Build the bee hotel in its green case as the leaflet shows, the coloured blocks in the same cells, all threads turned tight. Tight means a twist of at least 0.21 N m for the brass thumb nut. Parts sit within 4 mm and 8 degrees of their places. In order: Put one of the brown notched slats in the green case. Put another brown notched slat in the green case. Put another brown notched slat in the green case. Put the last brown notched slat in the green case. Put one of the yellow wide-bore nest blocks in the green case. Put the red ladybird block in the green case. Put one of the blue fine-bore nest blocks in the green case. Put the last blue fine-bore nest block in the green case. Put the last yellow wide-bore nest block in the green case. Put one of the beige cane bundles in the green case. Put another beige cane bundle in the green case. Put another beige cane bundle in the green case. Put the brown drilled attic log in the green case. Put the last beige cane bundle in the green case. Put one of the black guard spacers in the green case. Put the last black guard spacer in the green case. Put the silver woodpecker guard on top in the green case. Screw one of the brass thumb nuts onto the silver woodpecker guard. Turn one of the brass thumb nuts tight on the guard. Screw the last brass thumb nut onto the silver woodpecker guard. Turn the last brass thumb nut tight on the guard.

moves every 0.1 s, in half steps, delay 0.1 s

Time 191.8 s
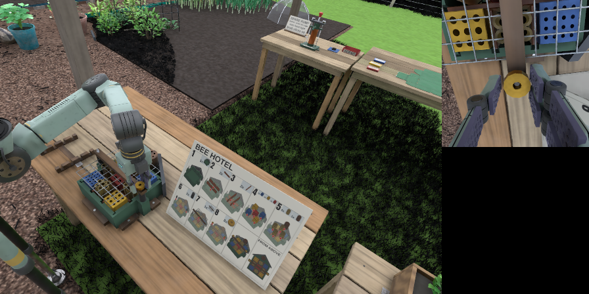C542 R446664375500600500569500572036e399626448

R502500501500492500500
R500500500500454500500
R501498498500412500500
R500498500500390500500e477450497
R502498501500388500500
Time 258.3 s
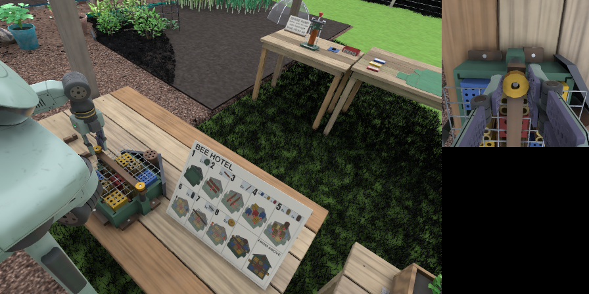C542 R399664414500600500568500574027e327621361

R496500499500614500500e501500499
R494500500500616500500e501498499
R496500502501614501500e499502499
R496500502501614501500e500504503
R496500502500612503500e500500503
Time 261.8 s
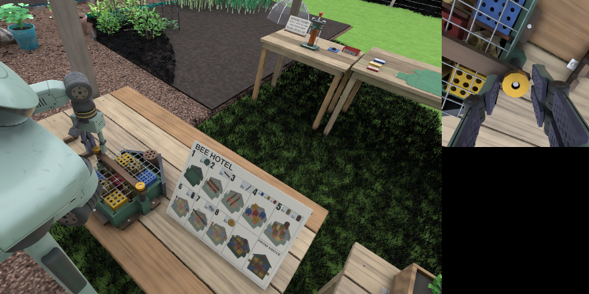C542 R399664414499600500400499510037e328618361

R499500501500386500500e500500500
R500500500500386500500e500498497
R499500499500386500500e500500497
R497500500500384500500e500500497
R499500501500388500500e499504501
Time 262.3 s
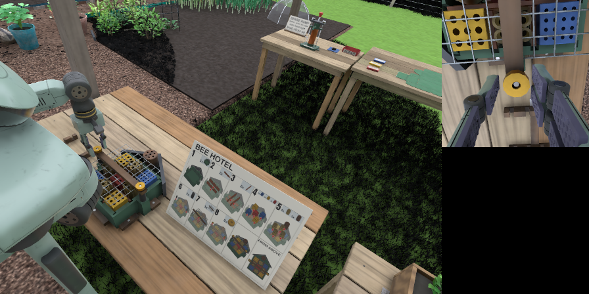C542 R399664414500600500440500420037e328617360

R500500500500386500500e496510504
R499500499500388500500e497510503
R499500499501386501500e499504499
R499500499501384501500e500500497
R500500500500386500500e499500499
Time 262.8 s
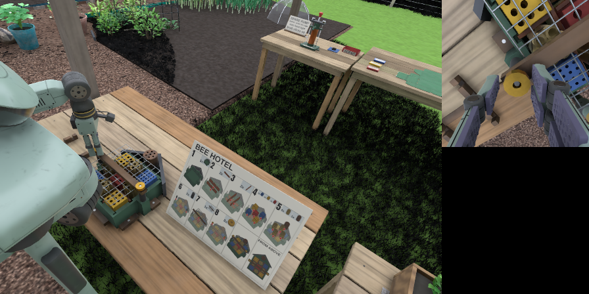C542 R398664414500600500537500407037e328619360

R500500500500386500500e497506503
R500500497500386500500e497508503
R500500497500386500500e499506501
R501500499500388500500e499500499
R501500499500386500500e500500500
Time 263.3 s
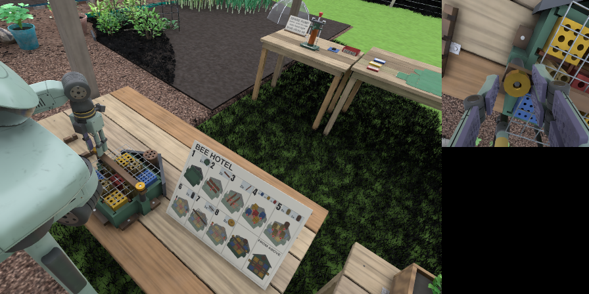C542 R398664414500600500598500482037e328619360

R501500499500384500500e500498500
R500500500500384500500e500500500
R500500500500384500500e501498499
R503500500500384500500e500498500
R503498500501384501500e501496501
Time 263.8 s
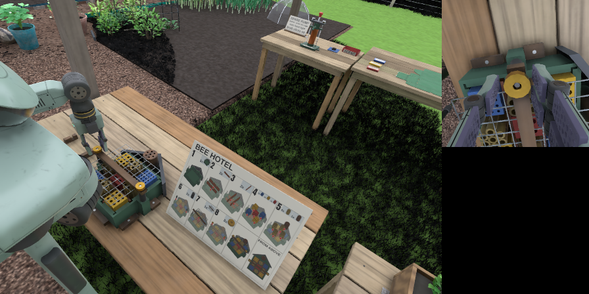C542 R398664413500600500567500574037e328619360

R501500501500388500500e501498501
R501500501500388500500e501496499
R500500500500422500500e501494499
R500500500500464500500
hold
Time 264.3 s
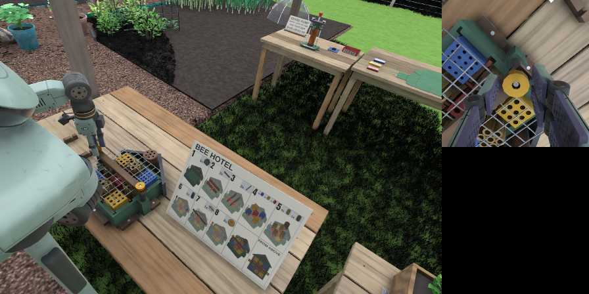C542 R399664414500600500481500598037e328618360

R500500500500500500500
hold
R500500500500500500484
hold
hold
hold
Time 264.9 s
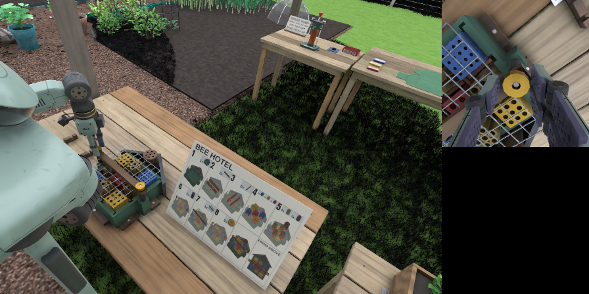C542 R399664414500600500477500597033e328618360

hold
hold
R501500499500504500493
R501500499500538500504e499506501
R500500497500580500500e495520509
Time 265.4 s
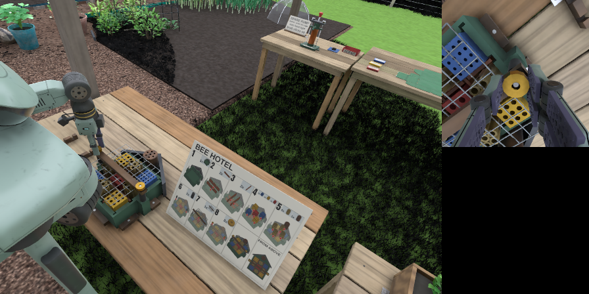C542 R399664414500600500480500598028e328618360

R499500499500608500500e493528516
R499500499500614500500e495522511
R499500499500614500500e497510503
R499500499500614500500e500500497
R499500499500614500500e501502501
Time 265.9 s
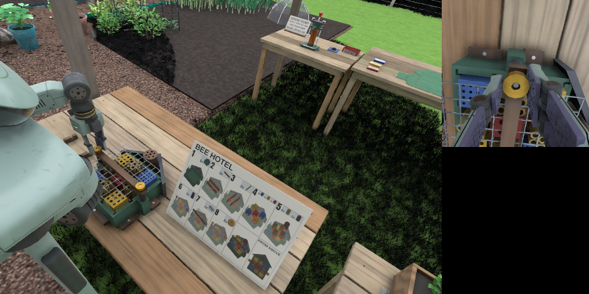C542 R399664414500600500560500580028e327622362

R499500499499614501500e501492496
R499500499499614501500e501492496
R499500499500614500500e503492494
R497500500500614500500e501496496
R497500500499616501500e499498499
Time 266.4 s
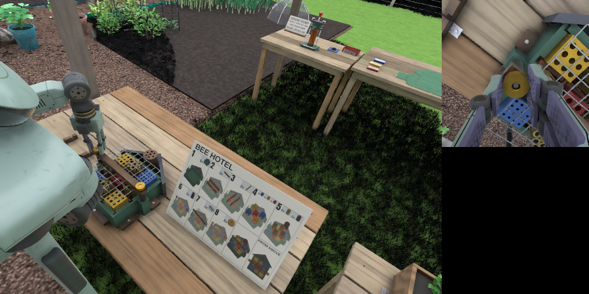C542 R399664414500600500600500492027e327621361

R497500500499614501500e499504504
R497500500499616501500e499504504
R497500500500616500500e501498499
R497500500500614500500e501498499
R499500501501616501500e500502503
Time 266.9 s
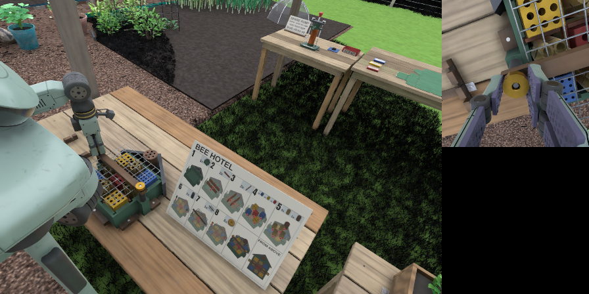C542 R399664414500600500545500411027e327622362

R499500501501616501500e500502503
R499500501501616501500e501496499
R499500501501618501500e503496500
R499500501501616501500e500502503
R499500501500614500500e502502504
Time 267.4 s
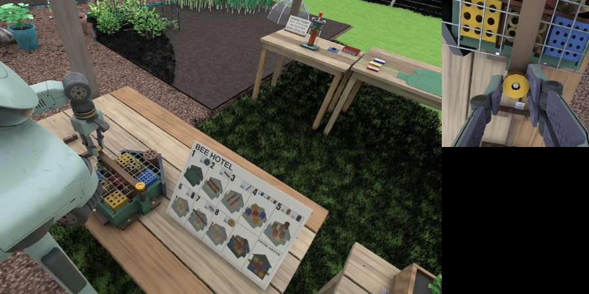C542 R399664414500600500439500420027e327622362

R500500503500616500500e501494499
R500500503501616501500e501498501
R501500501501616501500e500506508
R501500501501616501500e497508506
R501500501500614500500e497518514
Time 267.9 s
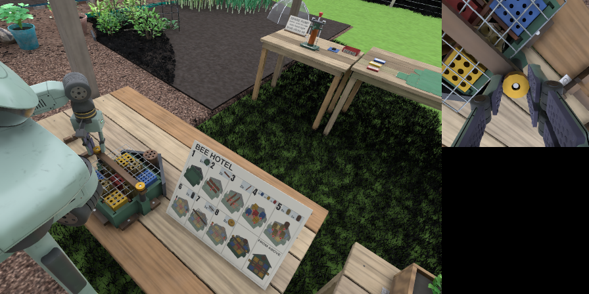C542 R399664414500600500400500500027e327622363

R501500501500612500500e494542527
R501500501500578500500
R501500501500534500500
hold
R501500501501502499500
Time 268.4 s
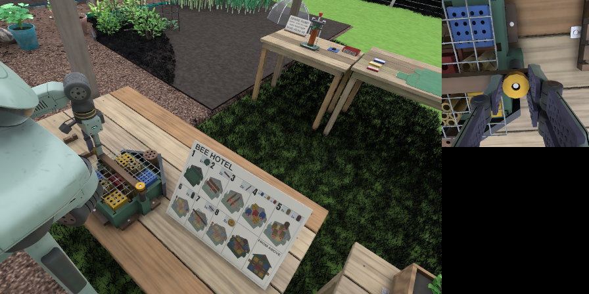C542 R399664414499600500427500569027e326629367

hold
hold
R501500501500498500510
hold
hold
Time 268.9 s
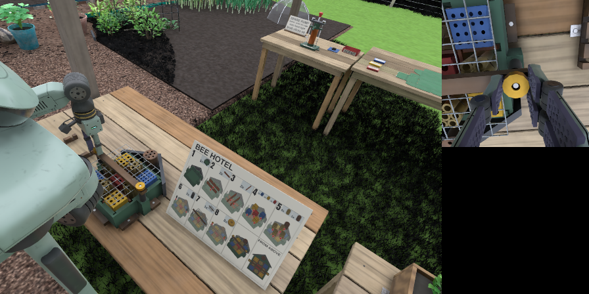C542 R399664414499600500428500569032e326629367

hold
R500500500500498500500
R500500500500464500500
R500500500500422500500e505450466
R500500500500394500500
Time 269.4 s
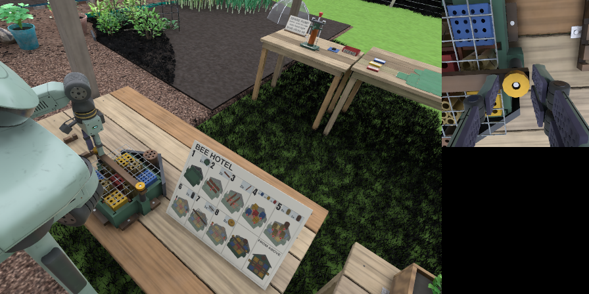C542 R399664414499600500417500556038e327625364

R500500500501386499500e513444463
R500500503501386499500e505474480
R499500501501384499500e503492491
R499500501500386500500e500500500
R500500500500384500500e499506504
